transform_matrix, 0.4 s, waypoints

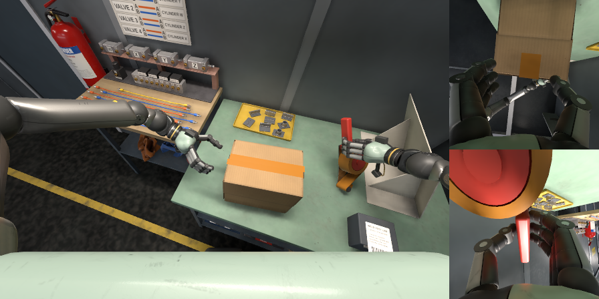R 555 -500 176, 77 29 -57, -37 93 -3, 16, tips 0 -19 145, 23 15 147, 0 15 146, -23 14 146. L 479 41 194, -33 -81 -48, 94 -35 -4, 92, tips 0 55 145, 23 -54 147, 0 -54 147, -23 -54 147. Base. Head 0 55. Camera 127 -3 749, 57 0 -82, 0 -100 0
right matrix: -0.520 -0.374 0.768 0.555 -0.240 0.927 0.289 -0.500 -0.820 -0.034 -0.572 0.176; gripper: 0.016; thumb: 0.000 -0.019 0.145; index: 0.023 0.015 0.147; middle: 0.000 0.015 0.146; ring: -0.023 0.014 0.146
left matrix: 0.132 0.935 -0.328 0.479 0.464 -0.351 -0.814 0.041 -0.876 -0.044 -0.480 0.194; gripper: 0.092; thumb: 0.000 0.055 0.145; index: 0.023 -0.054 0.147; middle: 0.000 -0.054 0.147; ring: -0.023 -0.054 0.147
base: 0.000 0.000 0.000
head: 0.000 0.961

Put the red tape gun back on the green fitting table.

right matrix: -0.827 -0.378 0.416 0.600 -0.349 0.925 0.148 -0.481 -0.441 -0.023 -0.897 0.093; gripper: 0.001; thumb: 0.000 0.014 0.126; index: 0.023 -0.005 0.137; middle: 0.000 -0.003 0.139; ring: -0.023 -0.001 0.140
left matrix: 0.132 0.936 -0.327 0.479 0.464 -0.350 -0.814 0.041 -0.876 -0.045 -0.480 0.195; thumb: 0.000 0.056 0.145
